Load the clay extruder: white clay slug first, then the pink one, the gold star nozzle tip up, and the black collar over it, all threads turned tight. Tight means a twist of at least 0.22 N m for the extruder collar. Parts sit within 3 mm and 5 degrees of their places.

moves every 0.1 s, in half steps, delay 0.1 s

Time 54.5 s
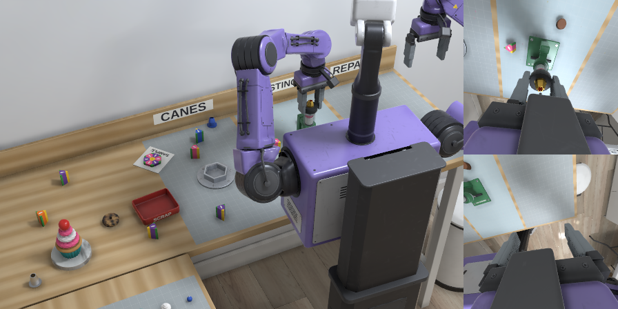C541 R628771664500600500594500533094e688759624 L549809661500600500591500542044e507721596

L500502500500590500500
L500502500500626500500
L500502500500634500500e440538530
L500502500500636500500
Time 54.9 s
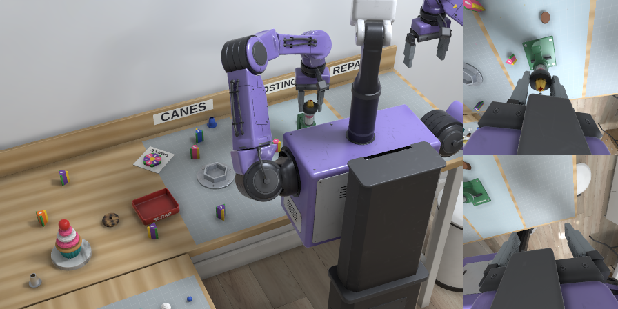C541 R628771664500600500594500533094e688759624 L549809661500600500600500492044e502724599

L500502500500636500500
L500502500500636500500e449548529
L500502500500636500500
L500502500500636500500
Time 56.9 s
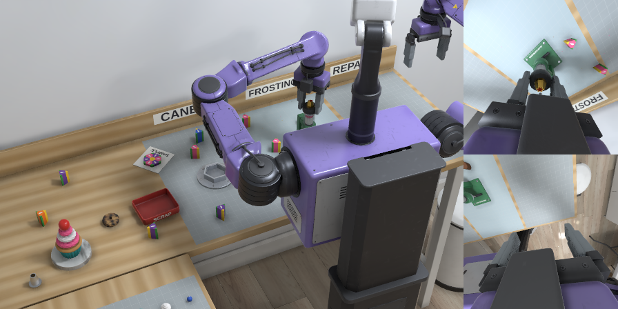C541 R628771664500600500594500533094e688759624 L549810661500600500413500549044e479764616

L500502500500500500511
hold
hold
hold
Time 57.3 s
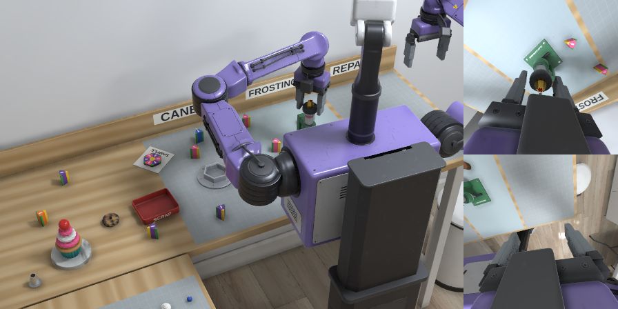C541 R628771664500600500594500533094e688759624 L550810661500600500413500549055e479765616

L498498499500476500500e500496500
L500498500500434500500
L500500500500394500500
L500500500500372500500e505446487
L500500500500366500500
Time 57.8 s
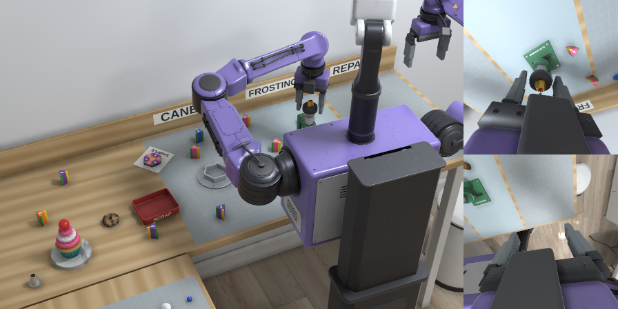C541 R628771664500600500594500533094e688759624 L550810661500600500402500519055e479761616

L500498500500366500500e510448485
L500498500500366500500
L500500500500366500500
L498500499500366500500e519444480
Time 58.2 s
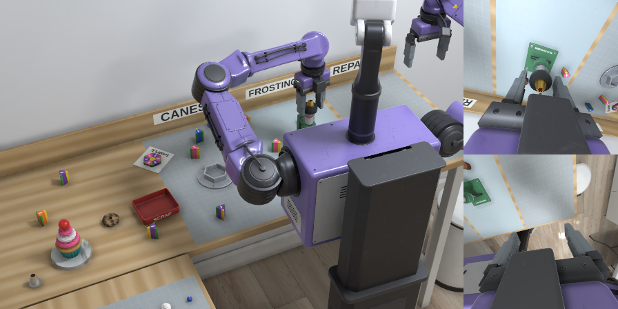C541 R628771664500600500594500533094e688759624 L550810661500600500419500441055e481751613

L500500500500368500500
L498498499500368500500e524450479
L500498500500366500500
L500498500500366500500e533450477
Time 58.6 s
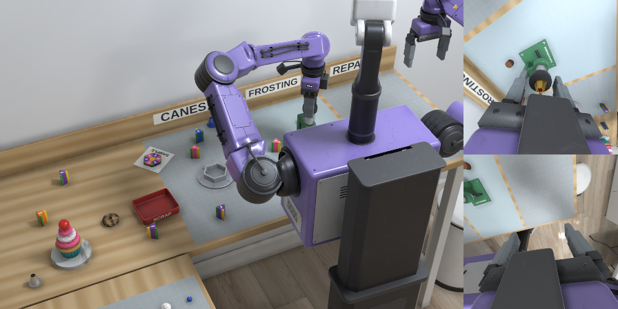C541 R628771664500600500594500533094e688759624 L549810661500600500487500401055e485741609

L500500500500366500500
L500500500500368500500
L500500500500366500500e543454474
L500498500500366500500
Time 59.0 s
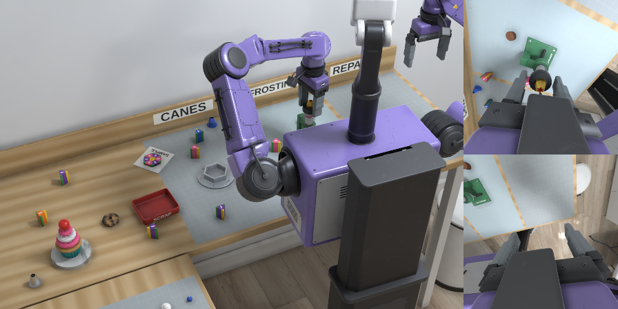C541 R628771664500600500594500533094e688759624 L549810661500600500564500423055e491732605

L500498500500366500500
L500498500500368500500e553464470
L498500499500368500500
L498500499500368500500
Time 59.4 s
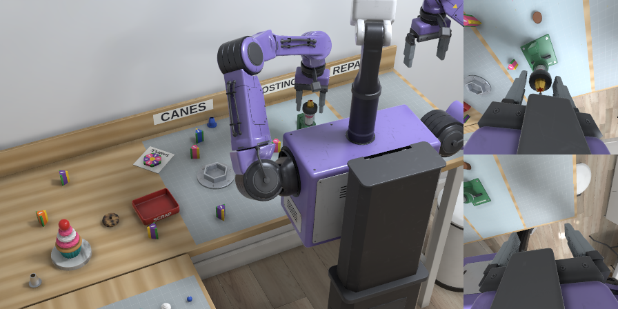C541 R628771664500600500594500533094e688759624 L549810661500600500600500494055e501724600

L500500500500366500500
L500500500500366500500e558478474
L500500500500368500500e531488487
L500500500500392500500e503496497
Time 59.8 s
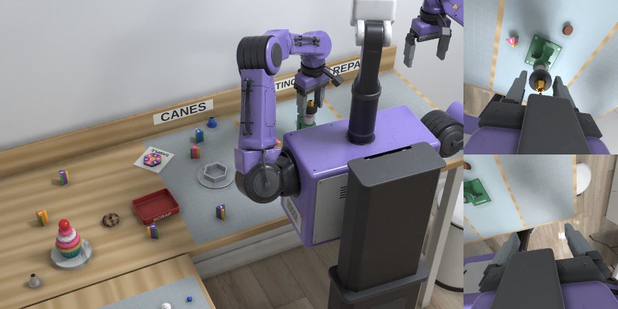C541 R628771664500600500594500533094e688759624 L549810661500600500573501568055e512720595

L498500499500434500500
hold
hold
L500500500502502501477
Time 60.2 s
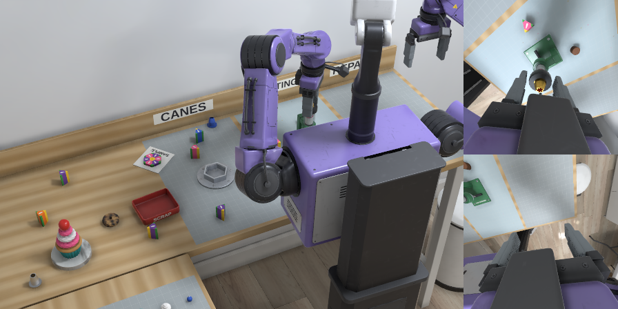C541 R628771664500600500594500533094e688759624 L549810661500600499532501595055e513719594

hold
L500500500
L500500500500500500500
L500500500500524500500
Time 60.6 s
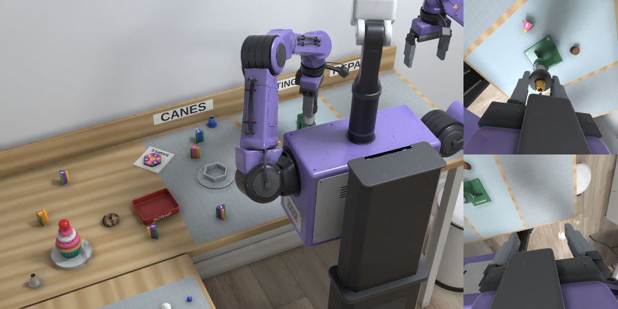C541 R628771664500600500594500533094e688759624 L549810661500600500532500595044e513719594

L500500500500570500500
L500500500500610500500e443520524
L500500500500632500500
L500500500499636497500
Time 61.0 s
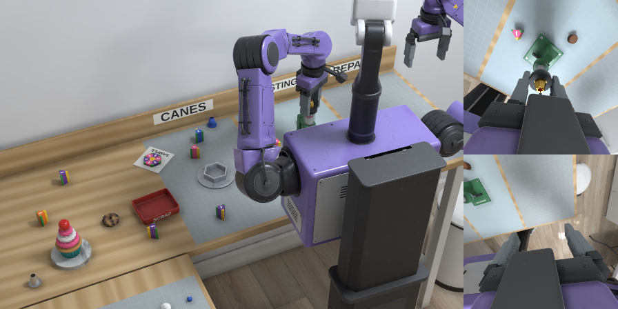C541 R628771664500600500594500533094e688759624 L549810661499600500569500572044e508721596

L500500500498636499500e436538530
L500500500498636499500
L500500500500636500500
L500500500500638500500e447548528
